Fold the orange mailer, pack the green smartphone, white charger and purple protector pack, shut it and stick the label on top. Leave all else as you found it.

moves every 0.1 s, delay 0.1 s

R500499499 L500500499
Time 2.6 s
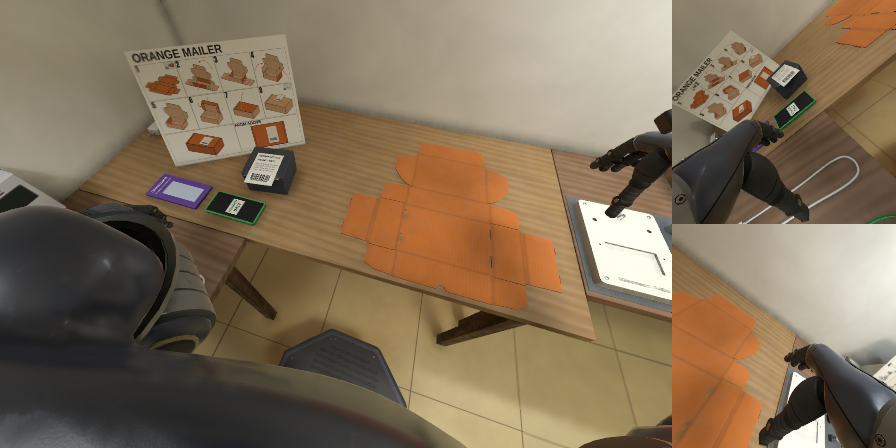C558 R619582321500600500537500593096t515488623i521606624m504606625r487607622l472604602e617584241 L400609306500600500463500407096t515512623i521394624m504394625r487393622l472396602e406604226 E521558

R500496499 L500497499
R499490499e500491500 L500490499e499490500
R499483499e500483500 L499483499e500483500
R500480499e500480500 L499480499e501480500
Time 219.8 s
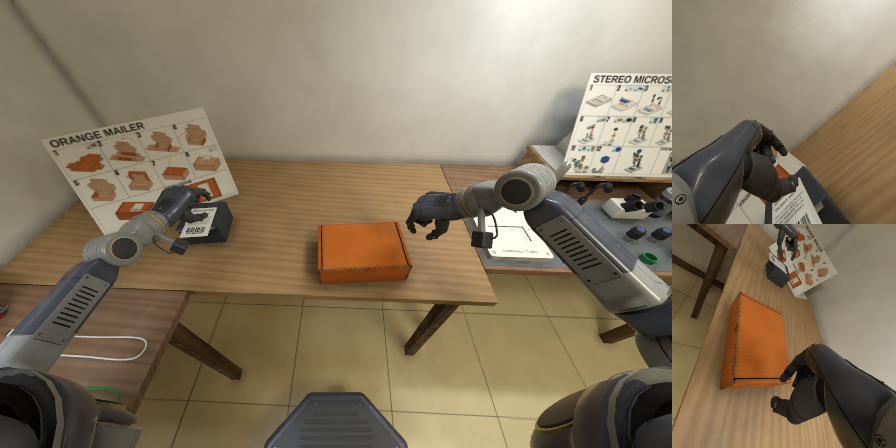C548 R552612344507599515412499548013t515527625i515566625m506544574r490540566l479539560e615584266 L404614369509577563485564425019t515477625i515430625m506456574r490460566l479461560e380600241 E500548

L485500498
R502499500
L500499499
hold
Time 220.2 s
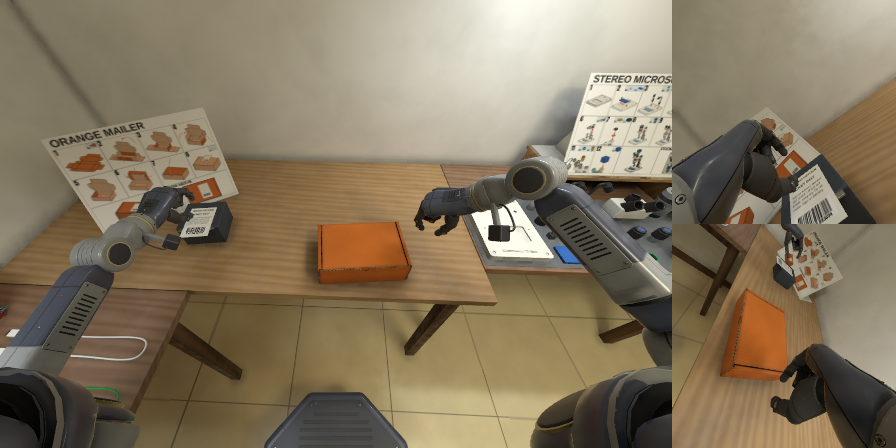C548 R555611345507599515410500544013t515527625i515566625m506544574r490540566l479539560e615583266 L397614369506577564493564424019t515477625i515430625m506456574r490460566l479461560e382603240 E500548

B496500500
B484499500
B468497500
B455496500
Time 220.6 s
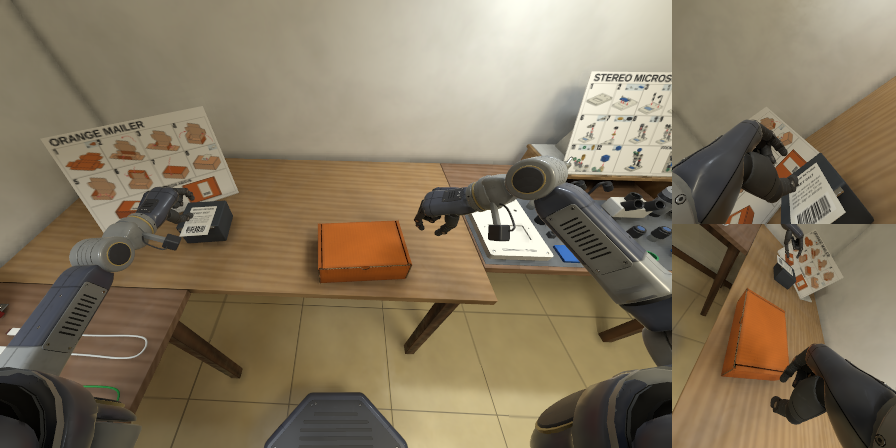C549 R555612343507599515410500544013t515527625i515566625m506544574r490540566l479539560e616583263 L398615367506577563493564423019t515477625i515430625m506456574r490460566l479461560e383603237 E500548

B450496500
B453497501
B464498501
L500504505 B480499500
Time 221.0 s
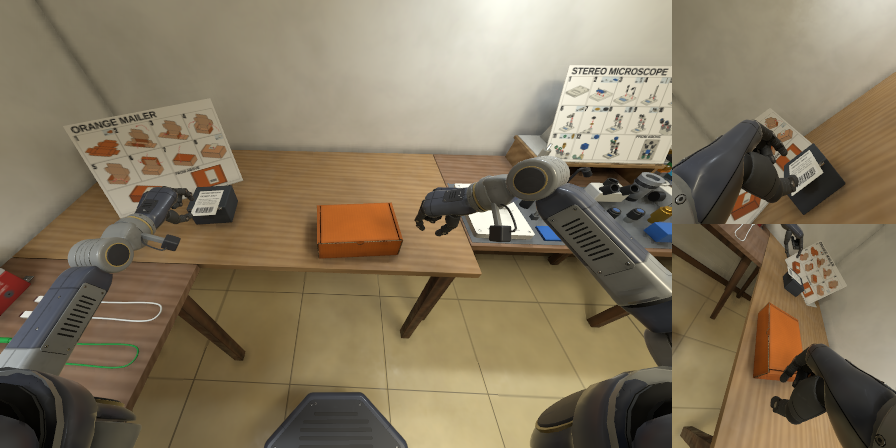C548 R555611346507598516410499544013t515527625i515566625m506544574r490540566l479539560e615584269 L397613370505576564493565424019t515477625i515430625m506456574r490460566l479461560e382603242 E500548

hold
hold
hold
hold
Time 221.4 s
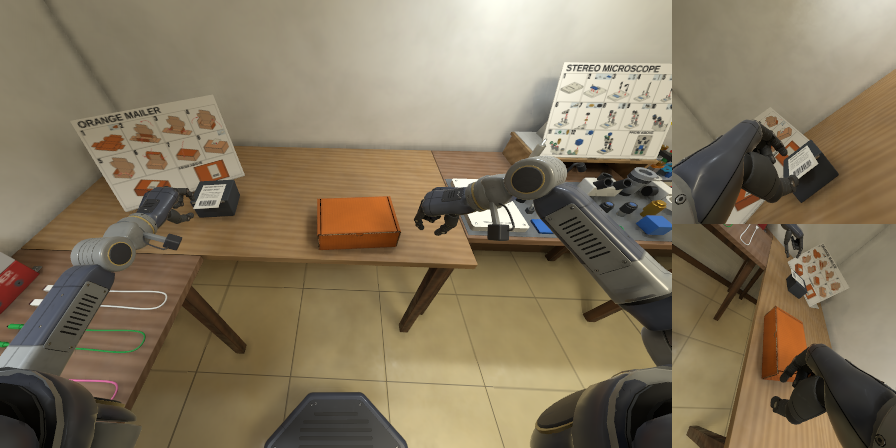C549 R555612345507599515410500544013t515527625i515566625m506544574r490540566l479539560e615583266 L398615369506577564493564423019t515477625i515430625m506456574r490460566l479461560e382603239 E500548

hold
hold
hold
hold
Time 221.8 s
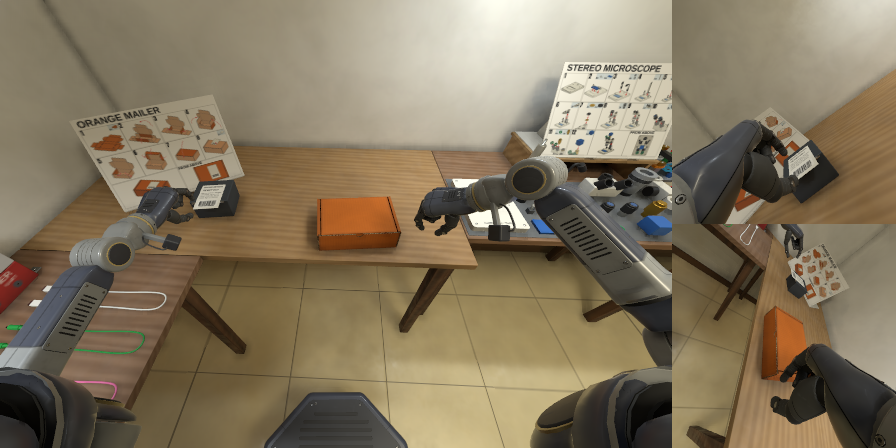C548 R555611345507599516410500544013t515527625i515566625m506544574r490540566l479539560e615583267 L398614369506577564493564424019t515477625i515430625m506456574r490460566l479461560e382603240 E500548

hold
hold
L500511503504495500500
L500524507508490500500
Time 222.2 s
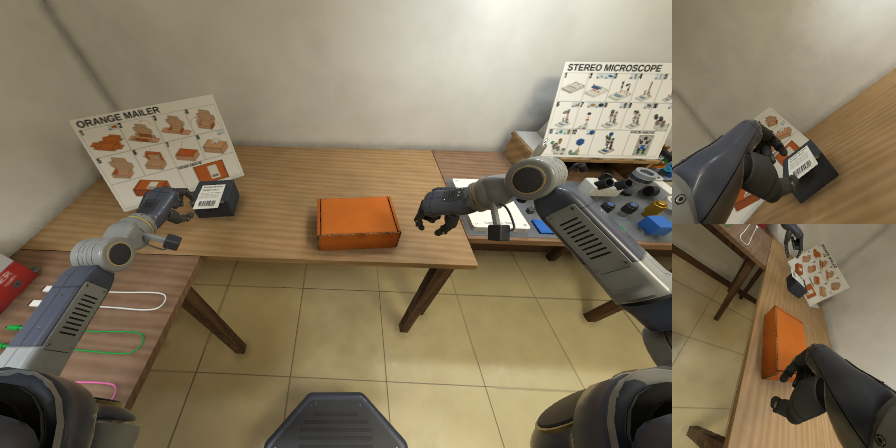C548 R555611345507599515410500544013t515527625i515566625m506544574r490540566l479539560e615583266 L397616370504575566495566425019t515477625i515430625m506456574r490460566l479461560e385607240 E500548

L501530509510489500500
L502528509509490500500
L502518505505493500500
hold
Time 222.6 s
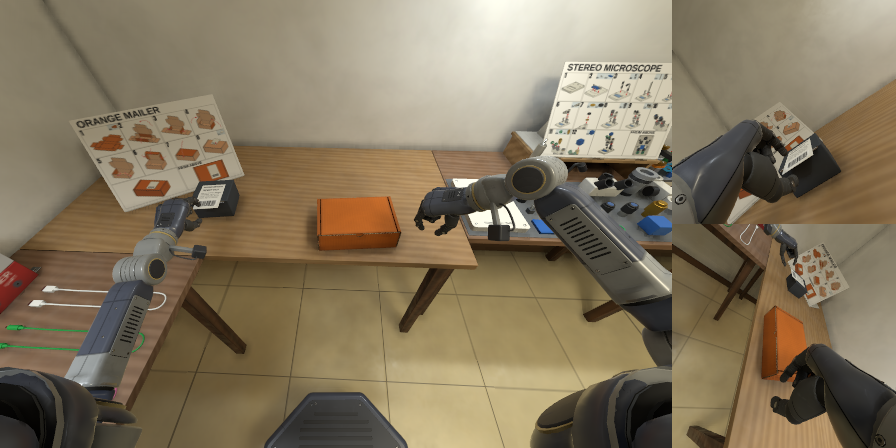C549 R555611345507599515410500544013t515527625i515566625m506544574r490540566l479539560e615583266 L398626373495568574505574433019t515477625i515430625m506456574r490460566l479461560e404623241 E500548

L499500498
hold
L499500501
L498503514
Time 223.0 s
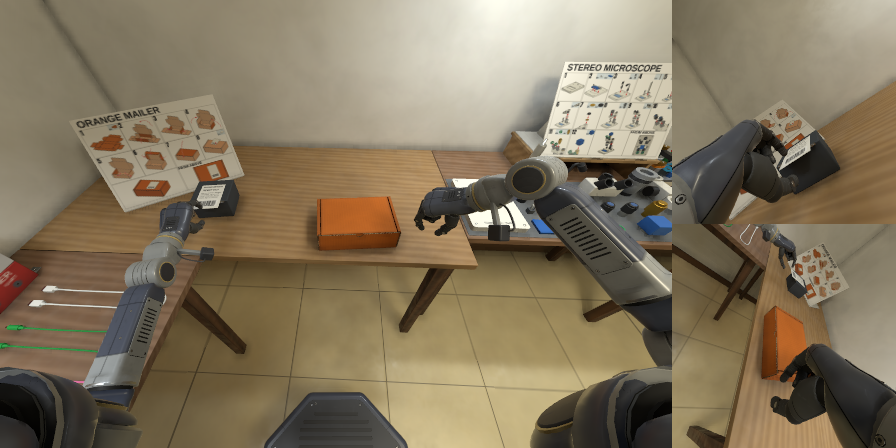C548 R555611345507599515410500544013t515527625i515566625m506544574r490540566l479539560e615583266 L397627374494567574506574433019t515477625i515430625m506456574r490460566l479461560e404624242 E500548

L498507526
L498506527
L498503520501500501500
L499500510
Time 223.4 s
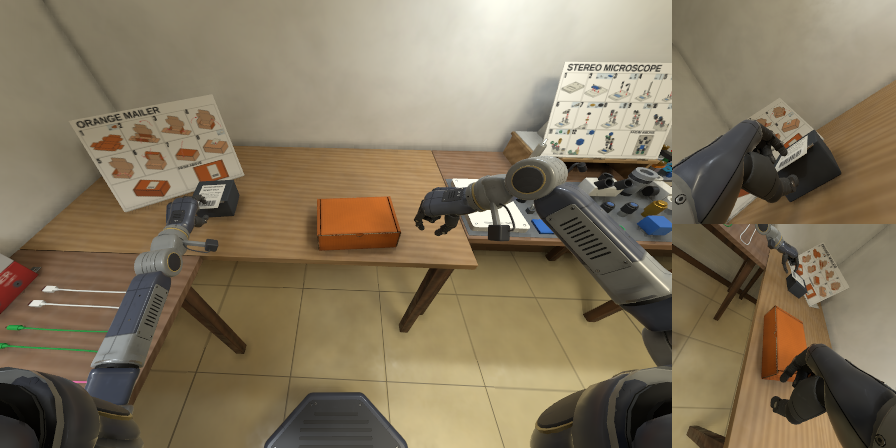C549 R555611345507599515410500544013t515527625i515566625m506544574r490540566l479539560e615583266 L396630383494567574506574433019t515477625i515430625m506456574r490460566l479461560e402621251 E500548

hold
hold
Lt500495500i500504500
Lt500494500i500505500
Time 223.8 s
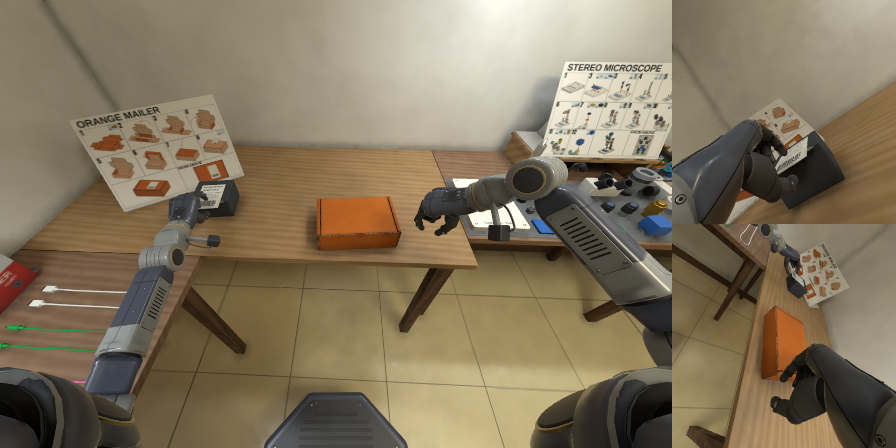C548 R555611345507599515410500544013t515527625i515566625m506544574r490540566l479539560e615583266 L396630385493567574505575434018t515476625i515430625m506456574r490460566l479461560e402621252 E500548

Lt500494500i500505500
Lt500495500i500505500
Lt500495500i500505500
Lt500495500i500505500
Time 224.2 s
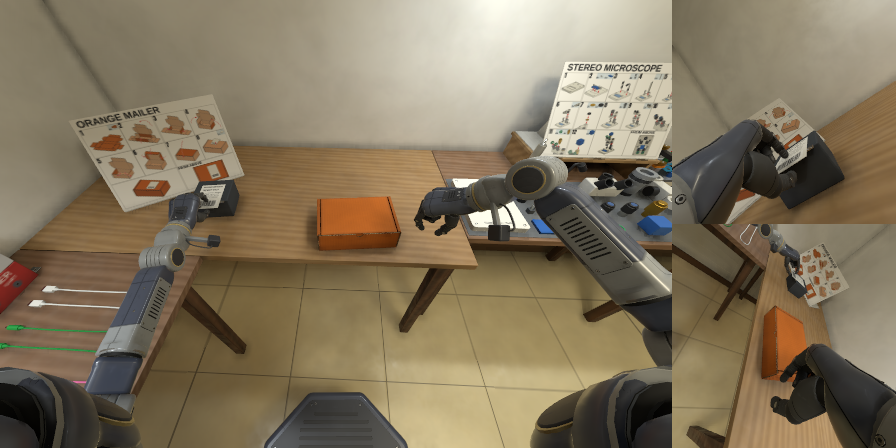C549 R555611345507599515410500544013t515527625i515566625m506544574r490540566l479539560e615583266 L396630385493567574505575434007t515469625i515437626m506456574r490460566l479461560e402621252 E500548

Lt500495500i500506500
Lt500495500i501506500
Lt500495500i501506500
Lt500495500i501506500
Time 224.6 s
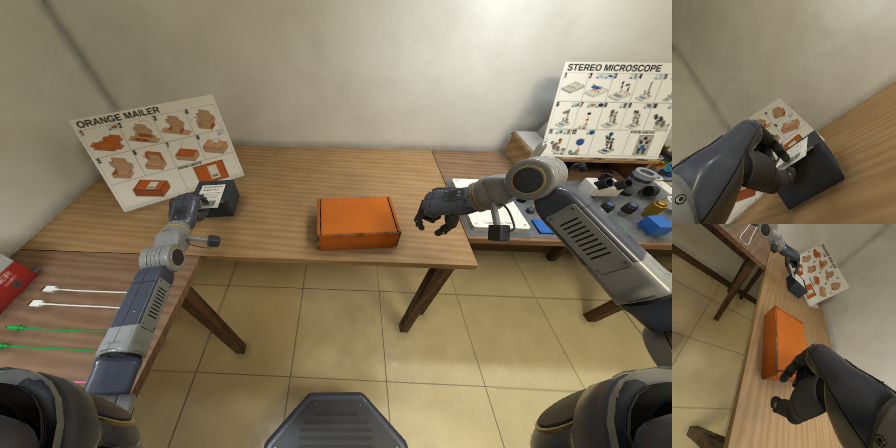C549 R555611345507599515410500544013t515527625i515566625m506544574r490540566l479539560e615583266 L396630385493567574505575434000t515464625i516443626m506456574r490460566l479461560e402621252 E500548

Lt500494500i500501500
Lt500496499i500504499
Lt500491496i501510496m500500498r500500498l500499499
Lt501487495i503516494m500500497r500500497l501500497
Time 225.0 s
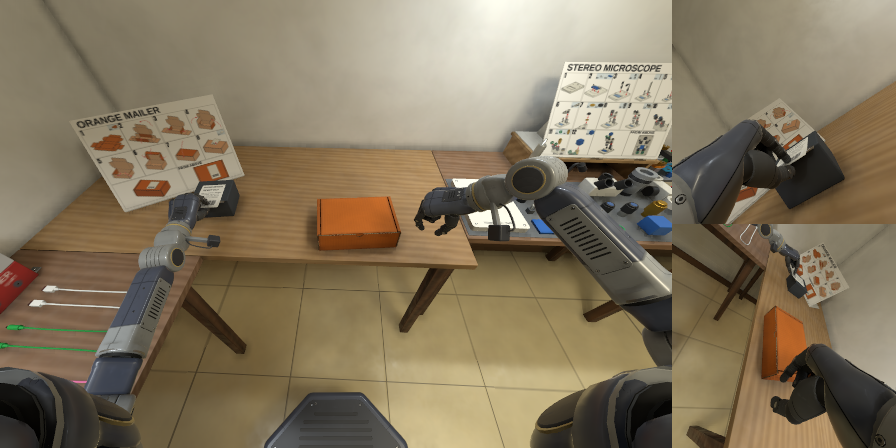C548 R555611345507599515410500544013t515527625i515566625m506544574r490540566l479539560e615583266 L396629385493567574505575434000t515462625i516443626m506456574r490460566l479461560e402621252 E500548

L500500500t501486494i503517493m500500497r500500497
Lm500500497r500500497l501499497
L500501499m500500497r500500497l501500497
L500497499m500500497r500500497l501500498
